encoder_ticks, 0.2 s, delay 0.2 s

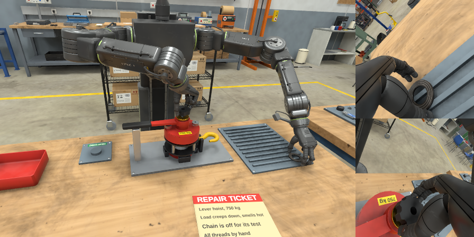R joints 95 24 -97 86 130 -73 -74, 462 0 190, 1 0 -100, -62 79 0, 45, tips 13 8 104, 20 66 105, 5 66 105, -9 35 47, -18 35 43. L joints 89 61 -120 77 75 -25 32, 594 419 24, 0 0 -100, -100 0 0, 62, tips 13 -2 104, 20 -76 106, 5 -77 105, -8 -34 55, -18 -33 50. Torso joints 705. Base. Camera 1068 -187 508, -84 24 -49, 25 97 4
3132,2325,947,3026,3528,1222,1209,45,13,8,104,20,66,105,5,66,105,-9,35,47,-18,35,43,3061,2738,679,2926,2904,1761,2410,62,13,-2,104,20,-76,106,5,-77,105,-8,-34,55,-18,-33,50,705,0,0,2048

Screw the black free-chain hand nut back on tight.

3129,2331,944,3034,3523,1236,1221,30,14,31,100,19,55,103,5,54,102,-9,34,47,-18,35,43,3061,2739,679,2927,2901,1762,2414,61,12,-2,105,20,-77,105,5,-77,105,-8,-34,56,-18,-33,50,705,0,0,2048
